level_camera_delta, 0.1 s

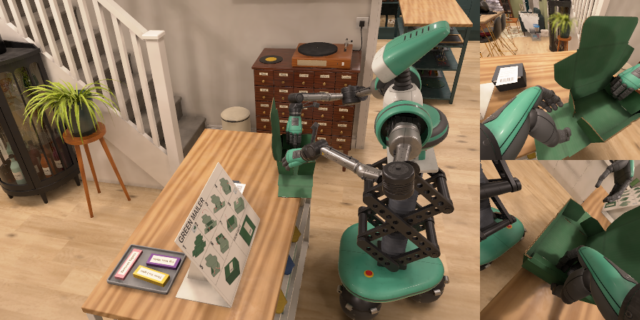R 222 1041 1723, 2 99 17, -14 17 -98, 30, tips 16 28 124, 21 72 125, 4 74 124, -12 70 121, -27 71 109. L 186 947 1414, 23 79 57, 96 -9 -26, 46, tips 15 -18 124, 21 -78 125, 4 -80 125, -12 -81 122, -28 -82 109. Base. Camera 1884, -4 55 84, 100 6 0

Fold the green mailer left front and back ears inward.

R501508504502500499485t503529489i499482495m501489497r500496499l499500500 L472488481518493495506t500504500i500498500m500499500r500500500l500500500 B500500500
